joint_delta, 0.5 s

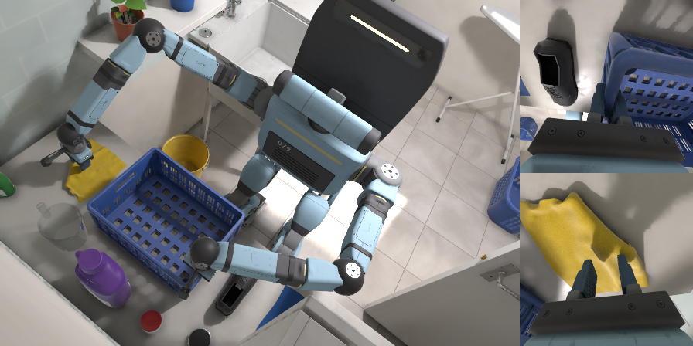R joints -44 138 0 83 -40 52 -3, 604 -615 907, 1 -3 -100, -3 -100 3, 36. L joints 97 8 -90 71 -83 93 -117, 664 -21 1006, 0 0 -100, 0 -100 0, 10. Torso joints 185. Camera 935 116 2107, -52 -15 -84, -56 80 20

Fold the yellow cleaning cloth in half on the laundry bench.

R496501498500504497476500 L499500500499500499500490
